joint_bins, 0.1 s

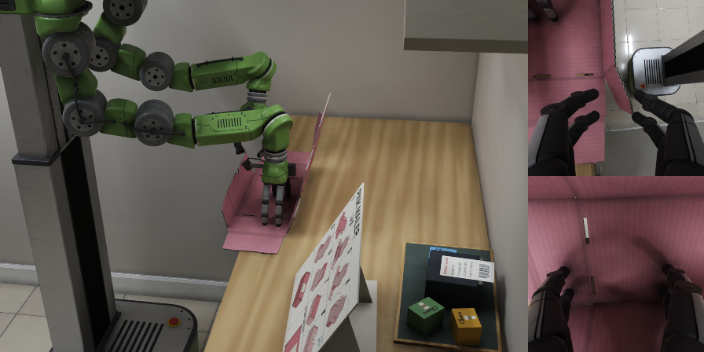R joints -14 5 59 29 37 -114 -37, 552 -77 875, 0 0 -100, 2 100 0, 126, tips 18 -74 147, 18 74 147, -18 74 146, -18 -74 147. L joints 9 -31 86 43 69 -133 39, 431 172 913, -8 -35 -93, -99 9 5, 49, tips 18 33 147, 18 -33 147, -18 -33 146, -18 33 146. Torso joints 767. Base. Camera 863 -1796 1931, -17 86 -48, 98 18 -3

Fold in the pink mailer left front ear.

128 128 128 128 128 128 128 255 128 128 128 128 128 128 128 128 128 128 128 128 120 125 125 136 110 135 132 99 128 128 128 128 128 128 128 128 128 128 128 128 128 128 128 128
